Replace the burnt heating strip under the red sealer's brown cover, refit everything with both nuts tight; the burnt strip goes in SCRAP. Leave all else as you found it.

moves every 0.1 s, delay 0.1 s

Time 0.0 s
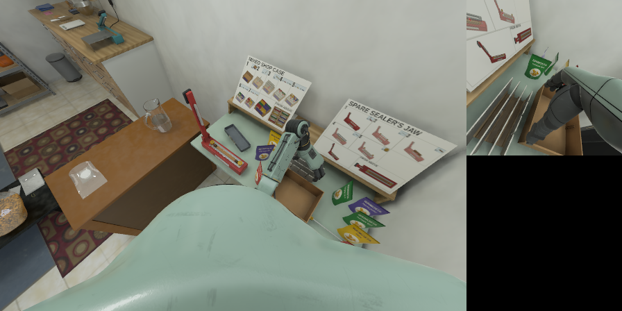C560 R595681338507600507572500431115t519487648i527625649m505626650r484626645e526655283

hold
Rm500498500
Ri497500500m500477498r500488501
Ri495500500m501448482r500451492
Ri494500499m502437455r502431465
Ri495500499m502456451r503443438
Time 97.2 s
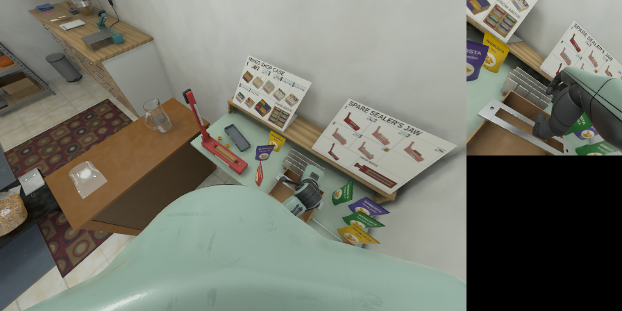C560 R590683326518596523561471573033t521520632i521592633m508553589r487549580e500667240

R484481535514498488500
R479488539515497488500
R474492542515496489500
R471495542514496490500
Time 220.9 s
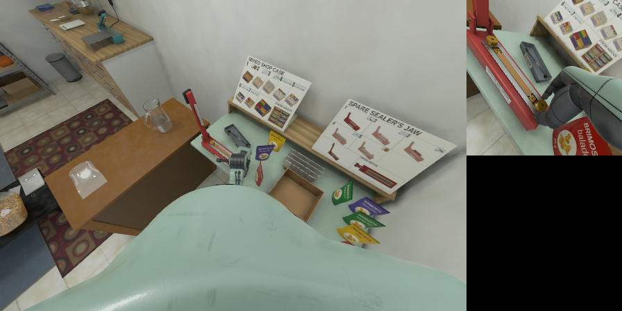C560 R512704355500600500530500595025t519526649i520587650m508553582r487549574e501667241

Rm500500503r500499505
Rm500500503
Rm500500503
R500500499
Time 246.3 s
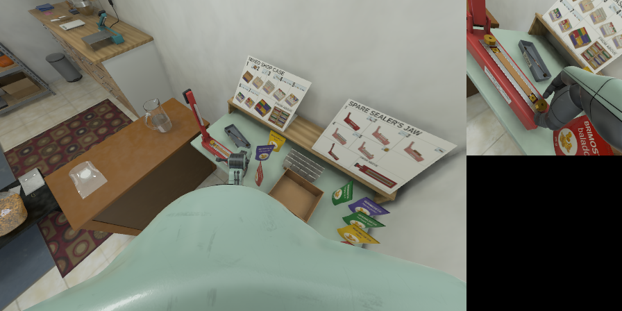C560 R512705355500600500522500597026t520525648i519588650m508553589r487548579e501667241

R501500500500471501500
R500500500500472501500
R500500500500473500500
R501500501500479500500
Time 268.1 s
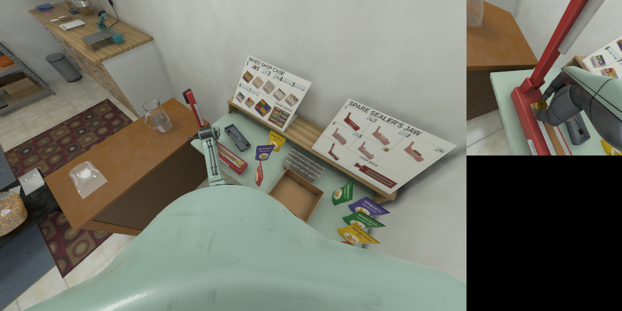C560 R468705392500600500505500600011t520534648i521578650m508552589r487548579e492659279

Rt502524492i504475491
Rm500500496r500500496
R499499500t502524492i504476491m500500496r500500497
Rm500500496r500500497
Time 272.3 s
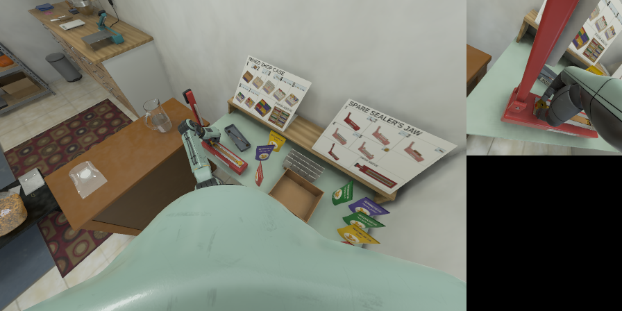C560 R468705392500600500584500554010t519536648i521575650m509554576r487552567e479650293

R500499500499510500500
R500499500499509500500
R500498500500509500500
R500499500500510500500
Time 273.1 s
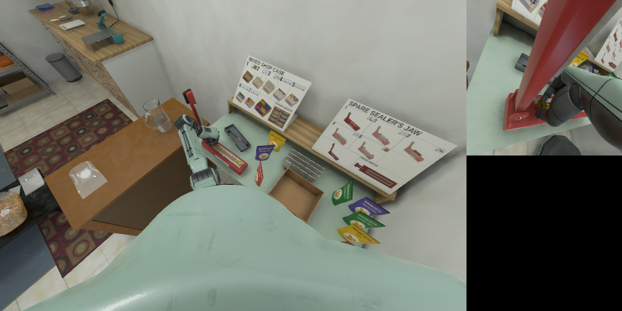C560 R468705392500600500595500532010t519536648i521575650m509554576r487552567e475645299

R500499500500501500500t504516496i502485496
Rt499500500i500499500
Rt500499500i500501500
hold
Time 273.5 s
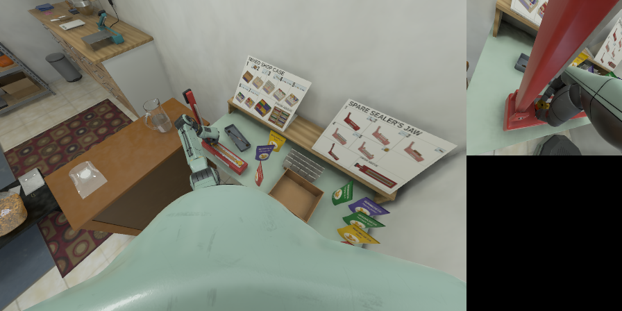C560 R468705392500600500595500531013t518534649i521577650m509554576r487552567e475644300

Rt501500500
Rt501500500i500500499
Rt501495500i499504500m500500501r500500501
Rt501491500i499510500m500499506r500498505
Ri499510500m500499507r500497508
Ri499505500m499500507r500497508
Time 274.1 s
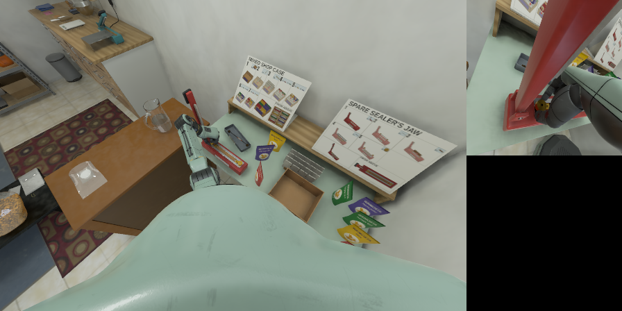C560 R468704392500600500595500531023t519527649i520585650m509553580r487550571e475644300

Rt500499500i500501500m499500507r500499506
Rm500499506r500500504
Ri500499500
Rm500500502
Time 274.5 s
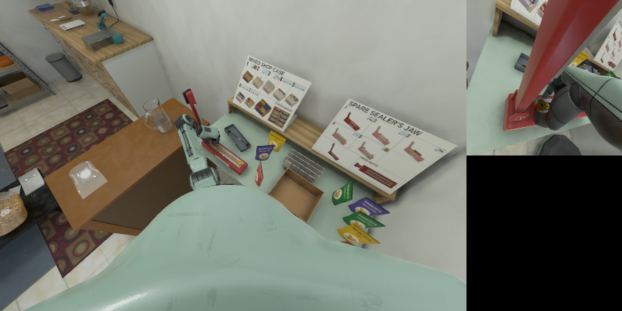C560 R468704392500600500595500531026t519525649i520588650m508552588r487549579e475644300

hold
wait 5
R500500500500483500500
R500500500500467500500
R501500499500463500500
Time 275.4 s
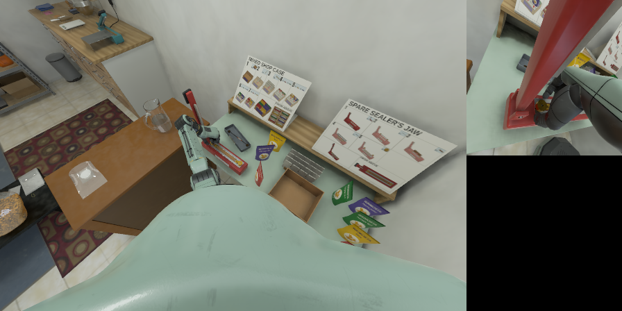C560 R468705392500600499588500547026t519525649i519588650m508552589r487549579e479650293

R501500499501463500500
R500501500501463500500
R500500500500465500500
R500499500500467501500
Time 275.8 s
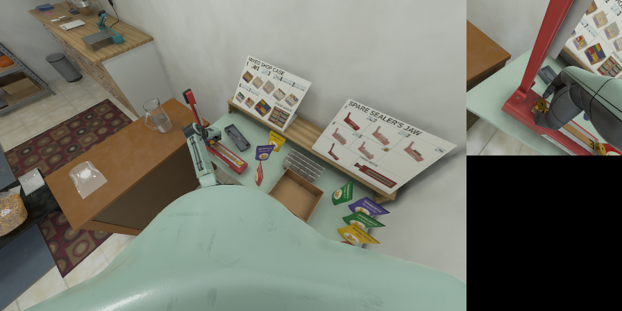C560 R468705392501600499549500587026t519525649i519588650m508552589r487549579e487657283

R500500500501469501500
R500500500501471501500
R501500500501477501500
R501501501500485501500
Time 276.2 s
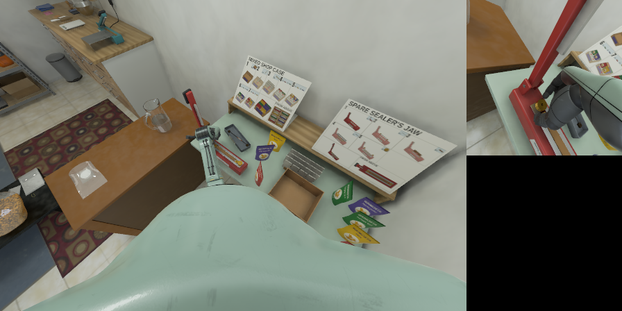C560 R468704392501600500505500600026t519525649i519588650m508552589r487549579e492659279

R500501501500492501500
hold
hold
Rt500502500i500499500
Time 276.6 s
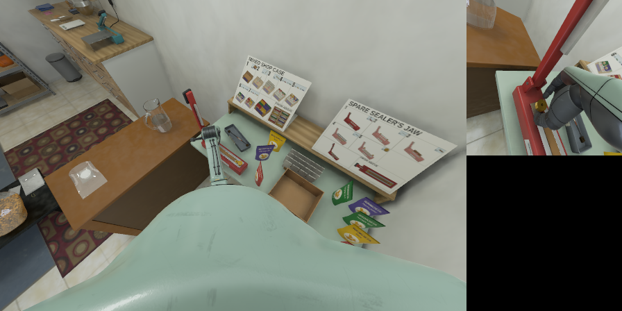C560 R468705392500600500495500600026t519525649i519588650m508552589r487549579e493659279

Rt500505500i500495500
hold
Rt500504500i500495500
Rt500504500i501495500
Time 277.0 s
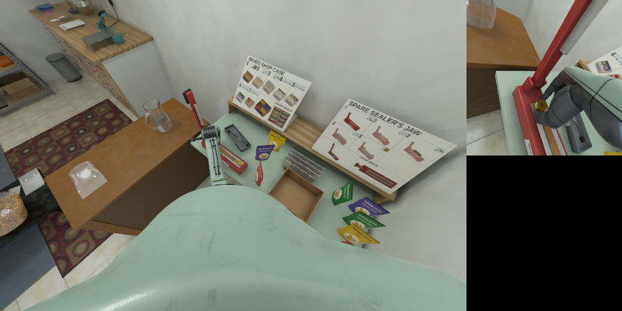C560 R468705392500600500495500600019t520530649i520583650m508552589r487549579e493659279

Ri501495500
Rt500504500i501495500
Rt500504500i500495500
Rt500504500i499500500
Rt500504499i500495499
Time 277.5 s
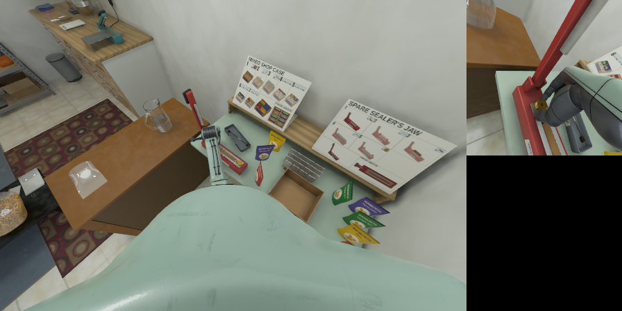C560 R468705392500600500495500600011t520535649i520578650m508552589r487549579e493659279

Rt501513496i502486496m500500497r500500498
Rt502521493i504477492m500500496r500500496
Rt502524492i504475491m500500496
Rm500500496r500500497
Rt502521494i503479493m500500496r500500497
Rt501513497i502486496m500500496r500500497
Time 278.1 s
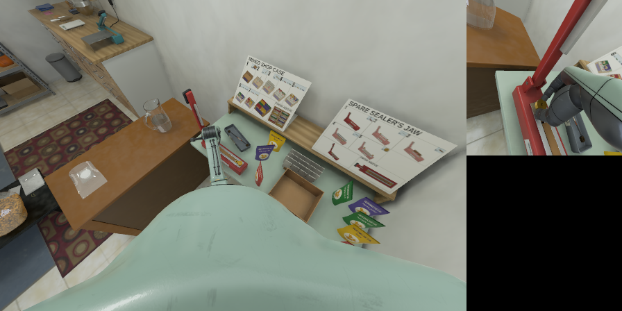C560 R468705392500600500495500600010t519536648i521576650m508553583r487549575e493659279

Rt502510498i502489498m500500496r500501497
Ri502489497m500500496r500501497
Rm500500497r500501497
Rt501511497m500501497r500501497
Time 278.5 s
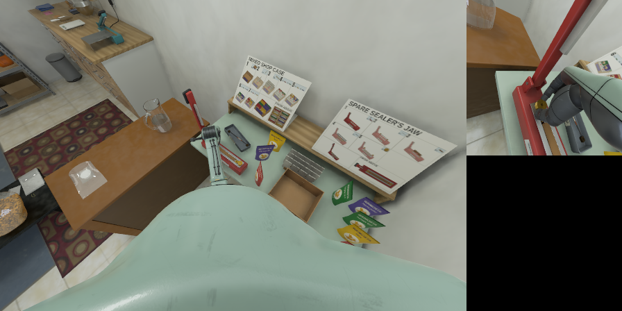C560 R468705392500600500495500600011t519535649i521577650m508553578r487550571e493659279

hold
Rr500501498
hold
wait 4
R500499500500507500500
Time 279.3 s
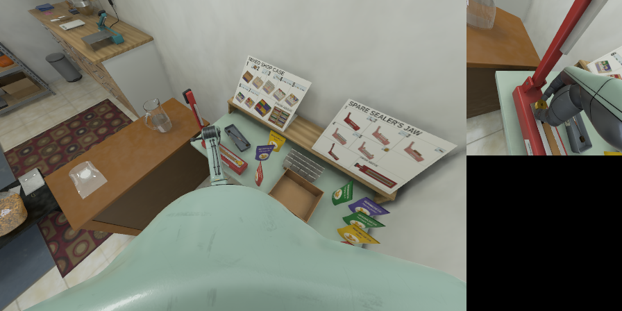C560 R468705392500600500495500600011t519535648i521577650m508554576r487551567e493659279

R500499500500513500500
R500500500500515500500t502512497i502488497
R500500500500515500500t503513496i502486496
R500499499500515499500
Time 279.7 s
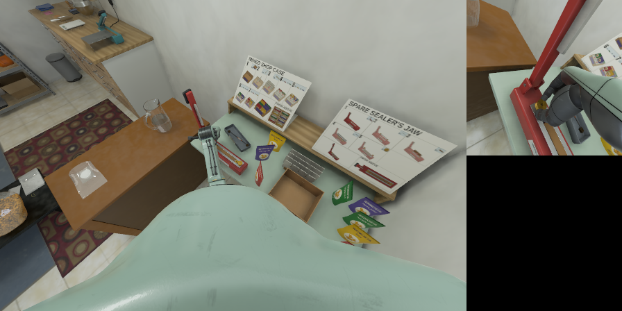C560 R468705392499600500514500599011t518535648i522576650m508554576r487551567e491659279

R500499500500515499500t504514497
R500500500500515500500t505514497
R500499499500516500500t506516496i501485495
R500499499499516500500t508519495i502483495
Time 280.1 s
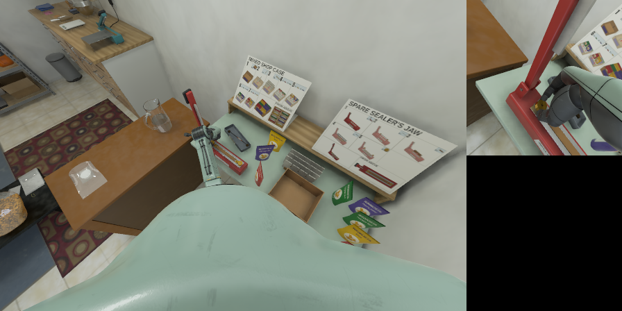C560 R468705392499600500537500593010t516535648i522576650m508554576r487551567e488658281

R500500500499515499500t508520494i503480494
R500499499500515499500t508523493i503478493
R499499499500515500500t509525492i503477492
R499500500500515500500
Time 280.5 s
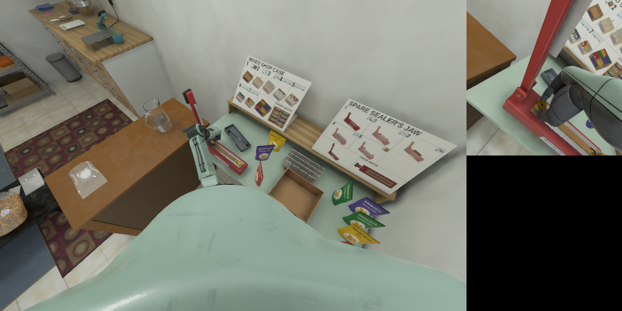C560 R468705392500600500557500582010t516536648i522575650m508554576r487551567e484656285

R500500500500516500500
R500500499499516500500
R499500500499515500500
R499500500499515499500
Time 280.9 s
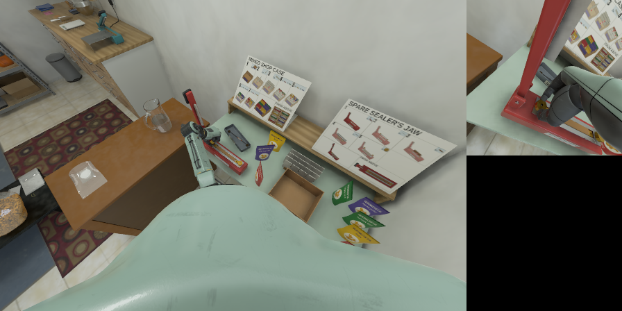C560 R468705392500600500575500566009t516536648i522575650m508554576r487551567e481652290

R500499499500516499500t511525492
R500500499500516500500
R500500500499515500500
R500499500499515500500
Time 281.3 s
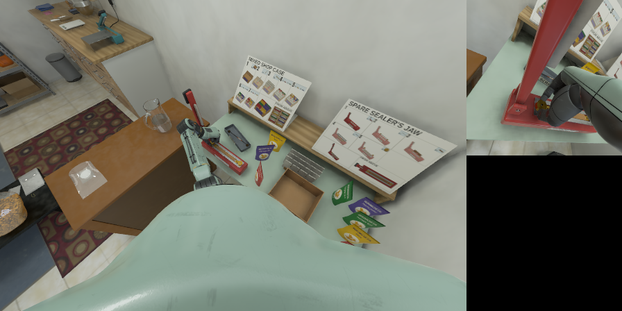C560 R468705392500600501588500547009t516536648i522575650m508554576r487551567e477648296

R499499500500515500500t513525492i502478492
R499499500500509500500
R500500499
hold
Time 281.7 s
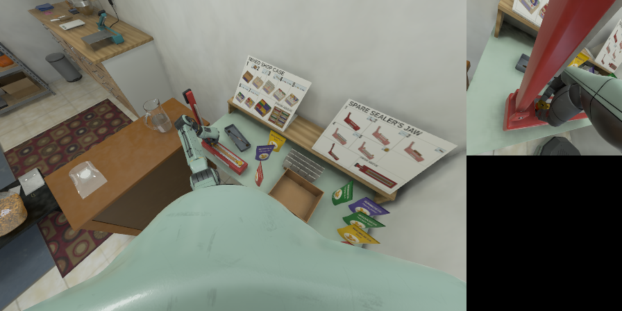C560 R468705392500600501595500532010t516536648i521575650m508554576r487551567e475645299

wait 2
Rt506513497i501489497
Rt499500500i500499500
Rt500499500i500501500
hold
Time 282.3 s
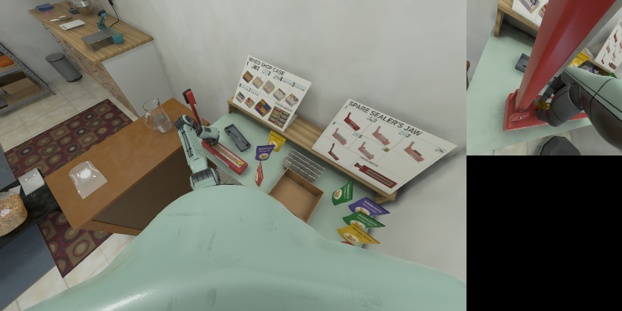C560 R468705392500600500595500532012t516534648i521577650m508554576r487551567e475645299

R500500500500501500500t501499500i500500499
Rt501499500
Rt501495500i499504500m500500501r500500501
Rt502492500i498509500m500499506r500498506
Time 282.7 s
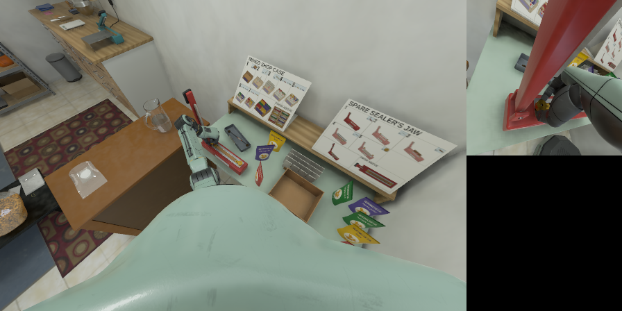C560 R468705392500600500595500532014t517533648i521578650m508554576r487551567e475644299

Rt502493500i499510500m500500507
Ri500505500m500500507r500499507
Ri500501500m500500507r500499507
Rm500499506
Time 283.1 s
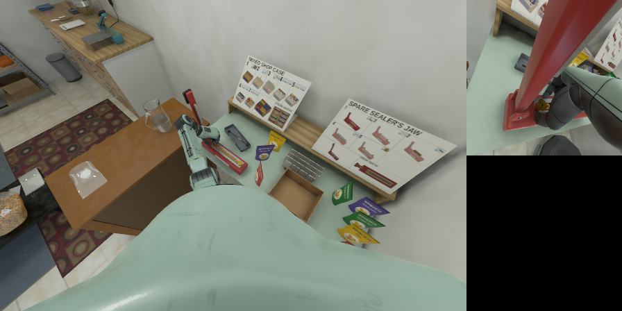C560 R468705392500600500595500531026t519525648i520588650m508553584r487549575e475644300

Rt501500500
Rr500500501
hold
hold
R500500500500484500500
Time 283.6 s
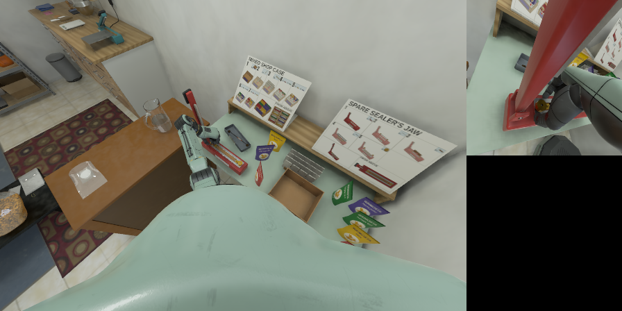C560 R468705392500600500595500532026t519525648i520588650m508552589r487548579e475644300

R500500500500467500500
R501500499500463500500
R501499499500464501500
R500500500500464501500
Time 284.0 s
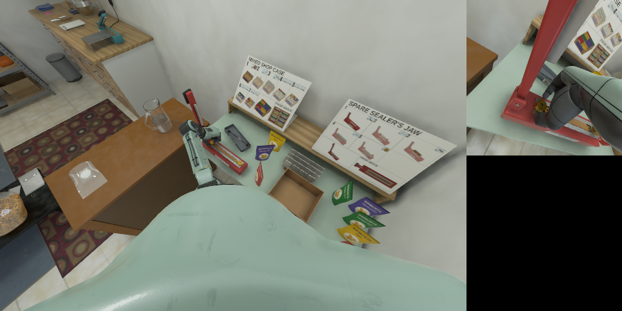C560 R468705392500600499567501575026t520525648i520587650m508552589r487548579e483654288

R500501500501465500500
R500500500501467500500
R500499500501469501500
R500500500501473501500
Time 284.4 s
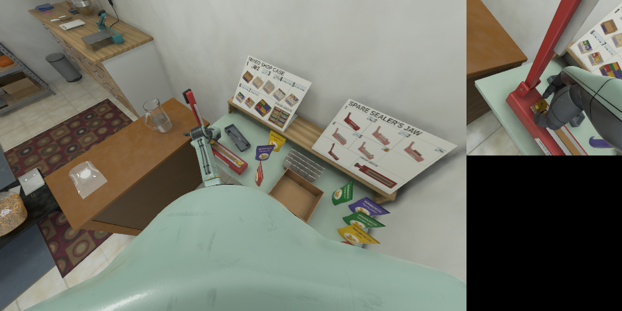C560 R468705392501600500521500598026t520525648i520587650m508552589r487548579e490659280

R501500501501480501500
R501500501500487501500
hold
hold
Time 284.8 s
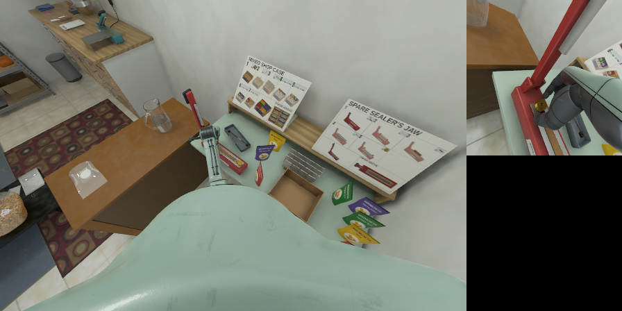C560 R468705392500600500500500600026t520525648i520587650m508552589r487548579e492659279

hold
Rt500501500i500499500
Rt500504500i500495500
hold
Rt500504500i500495500
Rt500503500i501495500
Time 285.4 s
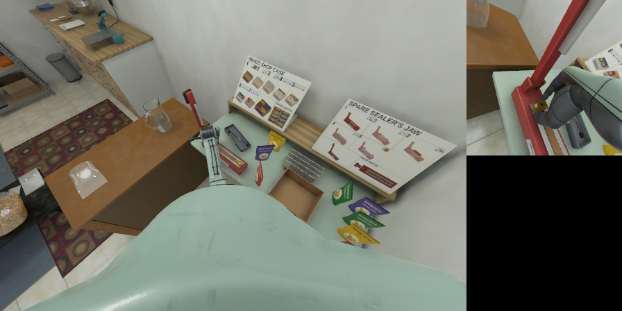C560 R468705392500600500501500600019t520529648i520583650m508552589r487548579e492659279

Rt500503500i501495500
Rt500503500i501495500
Rt500503500i500495500
Rt500504500i499500500
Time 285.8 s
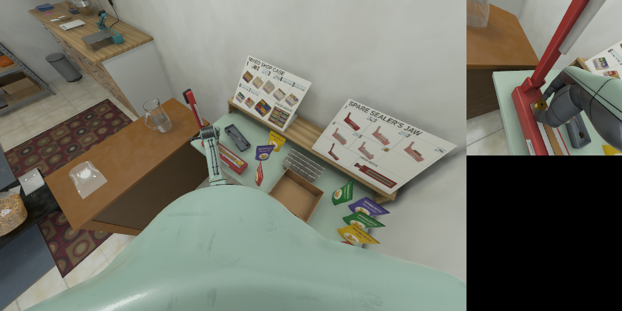C560 R468705392500600500501500600013t520533648i521578650m508552589r487548579e492659279

Rt500504500
Rt499500500i500498499
Rt500507498i502488497m500500499r500500499
Rt501516495i503479494m500500496r500500497
Rt502524492i504474491r500500496
R500500499m500500496r500500496
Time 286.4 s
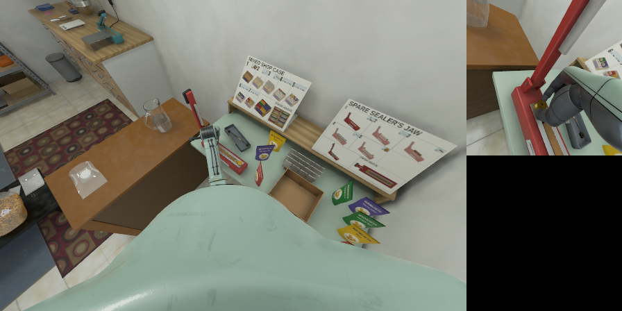C560 R468705392500600500501500600009t520535648i521575650m508553586r487548576e492659279

Rm500500496r500500497
Rt503523493m500500496r500500497
Rm500500496r500501497
hold
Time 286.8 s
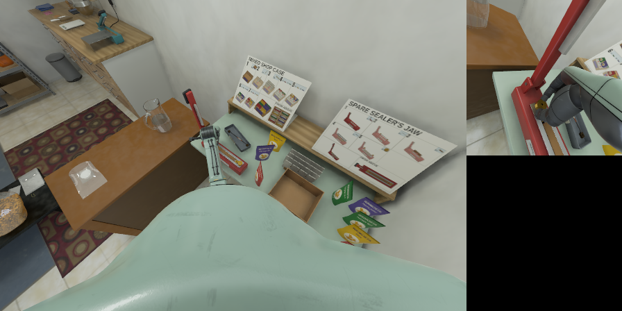C560 R468705392500600500501500600009t520536648i521576650m508553581r487549572e492659279

Rt503526491i505472490m500500496r500501497
R500500499500504500500t503528490i505470488r500501497
R500500499500508500500m500501497
R500500499500510500500t504529490r500501498
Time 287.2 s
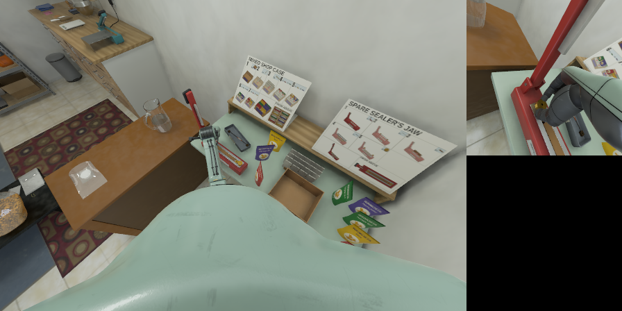C560 R468705392500600500507500600009t518536648i521575650m509553577r487550569e492659279

R500500499500511500500i506470488r499502499
R500500499500511500500
R501500499499511499500
R501500499499511499500t508529490
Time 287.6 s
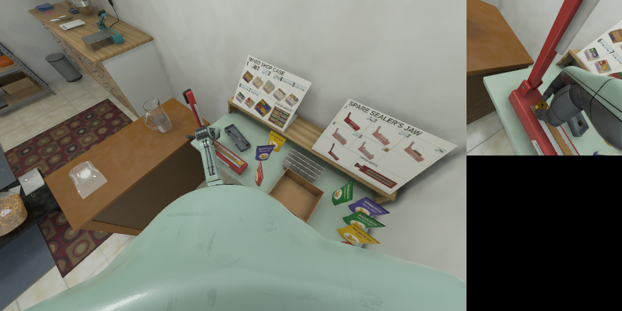C560 R468705392500600500522500597009t516536648i522575650m509554576r486552568e490659280

R501500499500512500500
R501500499500512500500t510529490
R501500499499512500500
R500500499499511500500t512529490
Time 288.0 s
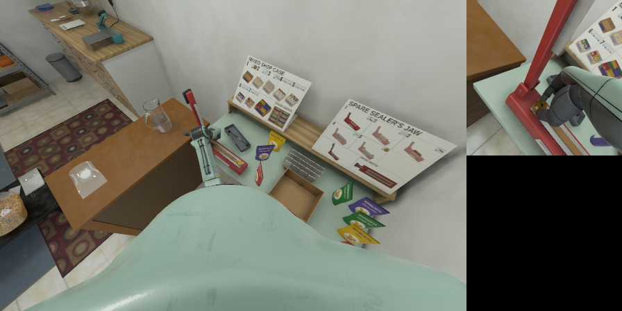C560 R468705392499600500539500592009t515537648i522575650m509554576r486552568e488658281

R498500499500511499500
R498500500500511499500
R498500500500511500500
R498500500500511500500t513529489
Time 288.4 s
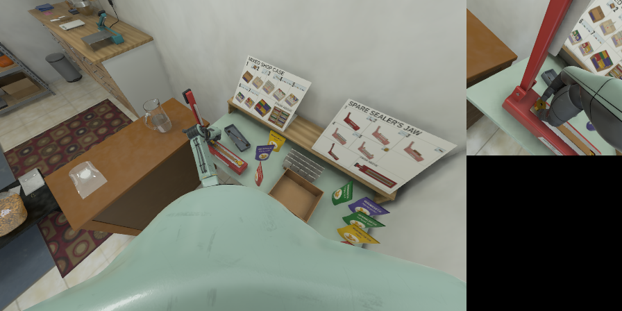C560 R468705392500600500553500585008t514537648i522574650m509554576r486552568e485656284

R498500500500512500500
R498500500500512500500
R498500500500511500500t516529489i504472488
R498500500499507500500
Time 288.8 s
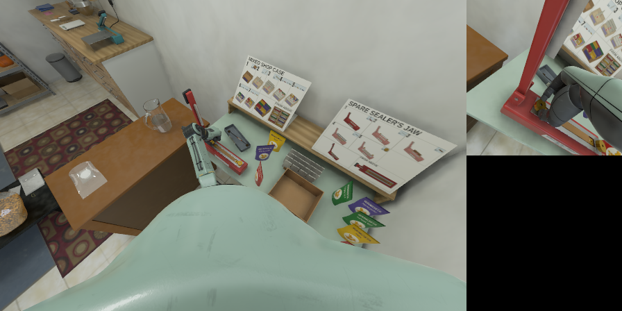C560 R469705392500600500567500575007t514538647i522574650m509554576r486552568e483655286

hold
hold
Rt514527490
hold
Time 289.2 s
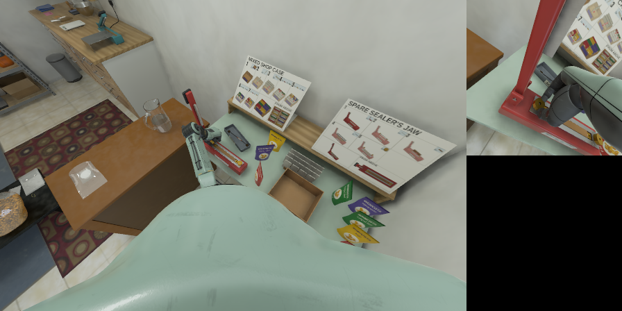C560 R469705391501600499568500573006t517538647i521573649m509554576r486552568e483654287

hold
R499501501500500500500
hold
Rt513527490i504474490
R497500502
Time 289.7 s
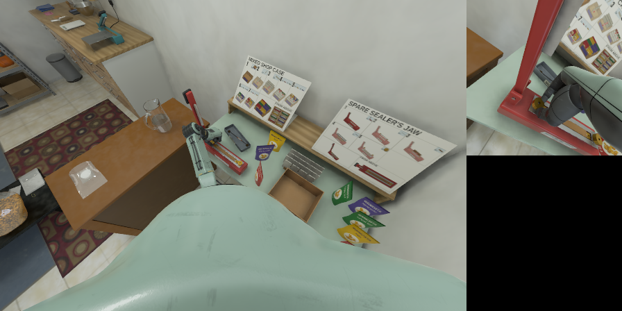C560 R469705391501600499568500573005t519539647i521572649m509554576r486552568e483655287

Rt509518494i503483494
Rt502504499i501496499
Rt499500500i500501500
Rt500499500
Ri500500499
Rt502499500
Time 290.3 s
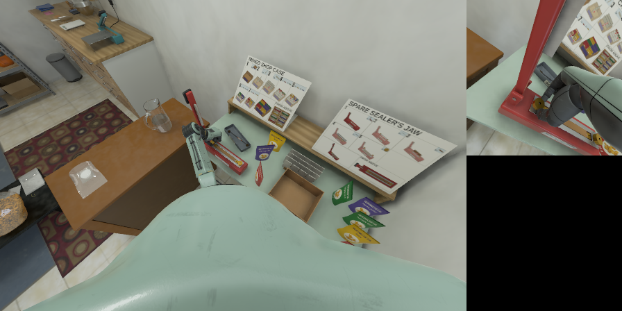C560 R469705391501600499568500573009t517536648i521575649m509554576r486552568e483654287

Rt502497500i500502500
Rt502491500i499508500m500499505r500498504
Rt503488501i499513501r501497508
Rt501492501i499509501m499500507r501497508
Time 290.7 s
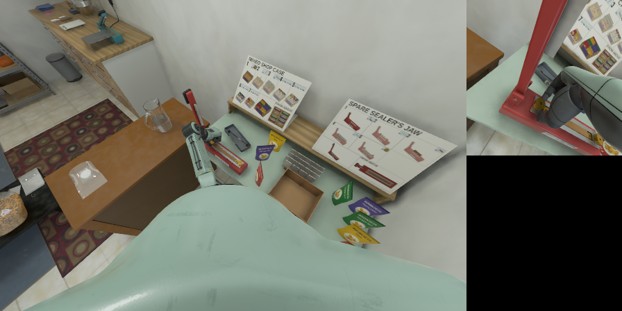C560 R469705391501600499568500573021t519528648i520584650m509553580r486550572e483654287

Rt500497501m499500507r500499506
Rm500500507r500500504
Ri500499500m500499504
Rm500500503
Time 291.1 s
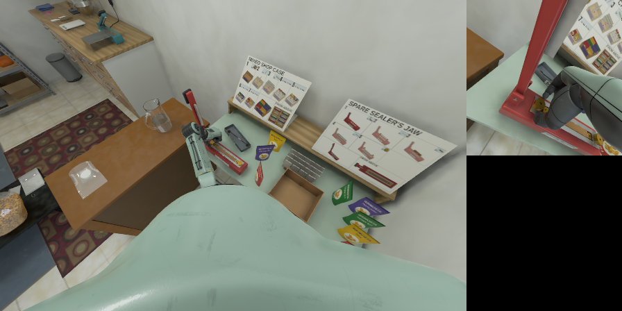C560 R469705391501600499568500573026t520525649i520588650m508552588r487549579e483654287

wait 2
R498499502
R496497503501500501500r500499501
R496489502
R499481499501499500500
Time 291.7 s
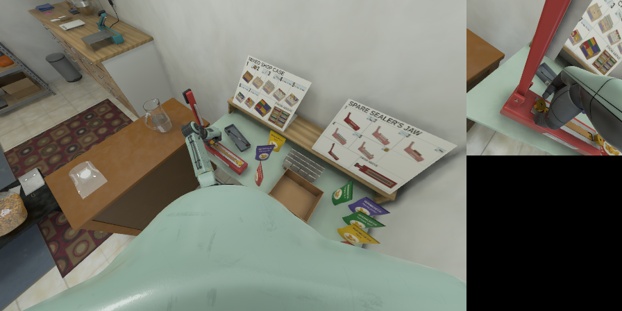C560 R468704392500600500568500573026t520525649i520588650m508552589r487548580e483654287

R500476496505495498500
R501476493508491497500
R501481491510489497500
R501486491511487497500
